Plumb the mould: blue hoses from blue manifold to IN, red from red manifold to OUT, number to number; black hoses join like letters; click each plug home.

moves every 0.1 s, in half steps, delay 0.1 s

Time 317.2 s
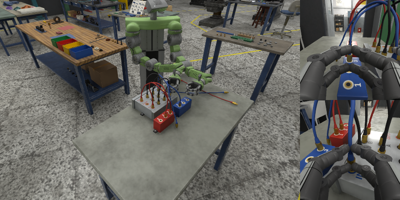C538 R536685518466527410407503536000t518492648i518509648m482509644r482495644e501685624 L567681505432500426426500568000t519506641i518497642m482495641r482504641e579688622

Lt500472478i500539463m500539465r500462465
Lt500478484i500533472m500533474r500468474
Lt500484489i500527480m500526482r500475482
Lt500490494i500519488m500518489r500482489
Lt500496498i500512494m500511495r500490495
Lt500501501i500502500m500502500r500498500
R496504502 Lt500505503i500495503m500495503r500505503
R496498502 Li500495503
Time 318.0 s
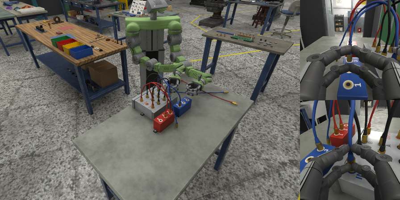C538 R536685518466527410407503536000t518492648i518509648m482509644r482495644e501685624 L567681505432500426426500568000t519508642i518496643m482493642r482505642e579688622

R498494502 Li500497502
R498492502 Lt500482490i500525484m500525485r500476485
R498490502 Lt500466476i500544459m500544462r500456462
Lt500463468i500546447m500547449r500454449
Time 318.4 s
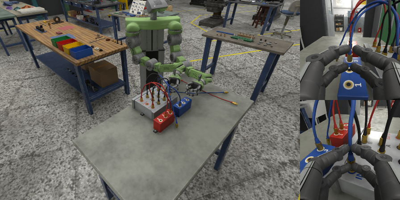C538 R536685518466528410407503536000t518492648i518509648m482509644r482495644e501684624 L567681505432500426426500568000t519507642i518497643m482494642r482504642e578688622

Lt500470476i500541459m500541461r500460461
Lt500476482i500536468m500536470r500466471
Lt500482487i500530476m500529478r500473479
Lt500488492i500522484m500522485r500480486
Lt500493496i500515491m500514492r500487493
Lt499499500i500506498m500506498r500495498
Lt499505503i500497503m500497503r500504503
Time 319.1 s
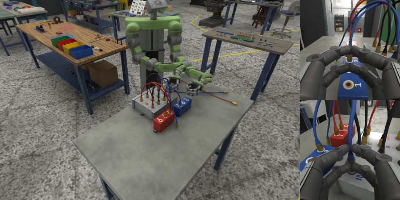C538 R536684518466528410407503536000t518492648i518509648m482509644r482495644e501684624 L567681505432500426426500568000t519507640i518496642m482494641r482504641e578688622

Lt500505503i500495503m500495503r500505503
Lm500496502
Lt500489495i500515491m500515492r500485492
Lt500471482i500538469m500538471r500462471
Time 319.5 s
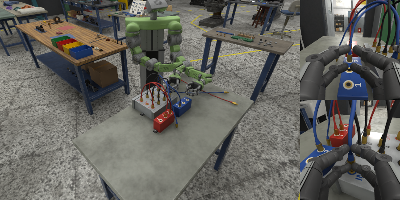C538 R536684518466528410407503536000t518492648i518509648m482509644r482495644e501684624 L567681505432500426426500568000t519509643i518495644m482492643r482506643e578688622

Lt500461468i500547447m500548449r500453449
Lt500468475i500542458m500542459r500459460
Lt500475481i500537468m500537469r500465470
Lt500481486i500531476m500530477r500472478
Lt500487491i500524484m500523485r500479486
Lt500493495i500516491m500515491r500487492
Lt500498499i500507497m500507497r500495498
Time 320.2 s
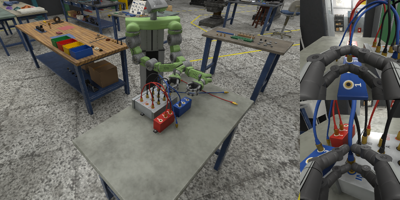C538 R536684518466528410407503536000t518492648i518509648m482509644r482495644e501684624 L567681505432500426426500568000t519506641i518497642m482494642r482504641e578688622

Lt500504502i500497502m500498502r500503502
Lt500504502i500495503m500495503r500505503
Lm500496502
Lt500491497i500512494m500512494r500488495
Lt500473484i500536472m500537473r500464474
